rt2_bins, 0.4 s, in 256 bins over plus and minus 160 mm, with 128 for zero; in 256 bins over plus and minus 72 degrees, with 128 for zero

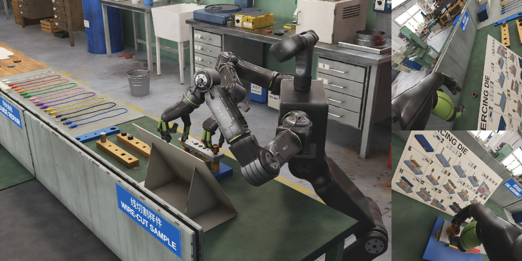R 343 70 145, 0 1 -100, 79 61 0, 23, tips 16 26 124, 24 63 126, 6 64 125, -10 43 56, -22 42 51. L 419 402 330, 0 0 -100, -100 -1 0, 31, tips 15 -24 124, 23 -70 126, 6 -70 125, -10 -40 66, -21 -39 59. Base. Camera 109 1692 939, 17 -90 -41, -98 -17 -3

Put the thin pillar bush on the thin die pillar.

0 128 128 121 128 128 128 234 127 127 128 128 128 128 128 128 128 128 128 128 128 128 128 128 128 128 128 128 128 173 128 128 128 128 128 128 128 128 128 128 128 128 128 128 128 128 128 128
